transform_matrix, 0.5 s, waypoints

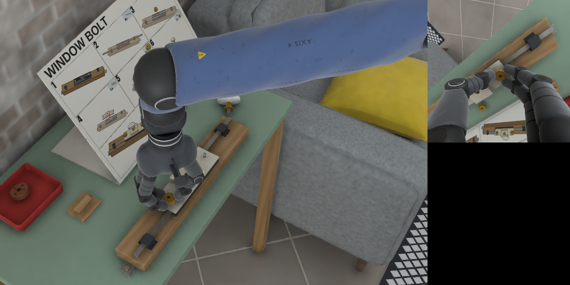R 671 -663 67, 1 0 -100, 87 49 1, 14, tips 0 -18 176, 15 18 178, -15 17 178. Base. Camera 466 -67 992, 12 -62 -77, -98 -19 0
matrix: -0.487 0.873 0.012 0.671 0.873 0.487 0.005 -0.663 -0.002 0.013 -1.000 0.067; gripper: 0.014; thumb: 0.000 -0.018 0.176; index: 0.015 0.018 0.178; middle: -0.015 0.017 0.178
base: 0.000 0.000 0.000

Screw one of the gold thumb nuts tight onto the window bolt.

matrix: 0.430 0.903 0.008 0.672 0.903 -0.430 0.001 -0.660 0.004 0.007 -1.000 0.068; gripper: 0.000; thumb: 0.000 -0.013 0.174; index: 0.015 0.015 0.176; middle: -0.015 0.013 0.176
